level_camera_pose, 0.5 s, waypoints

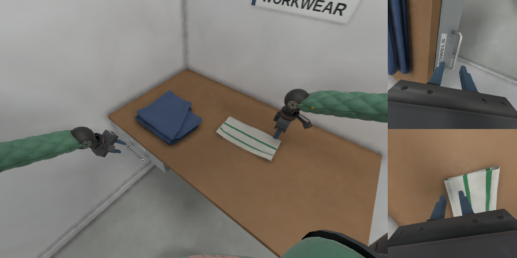R 405 651 548, 0 100 0, -62 0 -79, 30. L -360 708 510, 35 85 40, -56 53 -64, 37. Base. Head -10 48. Camera 1512, 0 75 66, 100 0 0
R601663387500600500438500421030 L410677378535585540444553436037 B500500500 E500500

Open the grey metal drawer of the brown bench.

L414697383538581545448559438037
